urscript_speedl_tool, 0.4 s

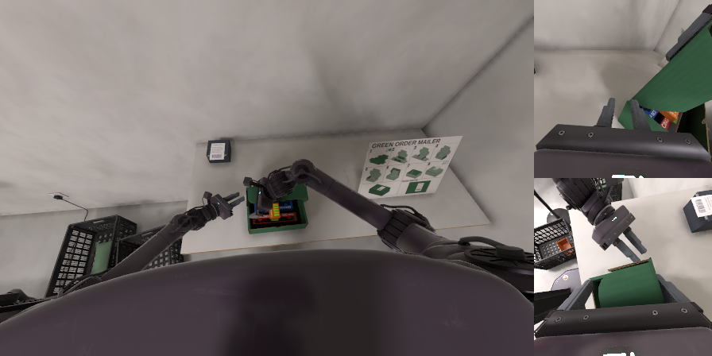R -51 656 285, -46 88 11, 7 -8 99, 110. L -125 745 345, 72 32 61, 69 -23 -69, 28. Base. Head -5 59. Camera 1634, 0 86 51, 100 0 0

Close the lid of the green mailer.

speedl(in_tool([0.008, -0.011, -0.070, -0.05, 0.01, -0.25]), a=5) # right
rq_move(1) # right
speedl(in_tool([-0.032, 0.116, -0.056, 0.24, 0.00, -0.04]), a=5) # left
rq_move(190) # left
set_base([0.000, 0.000, 0.000])
set_head([0.00, 0.00])
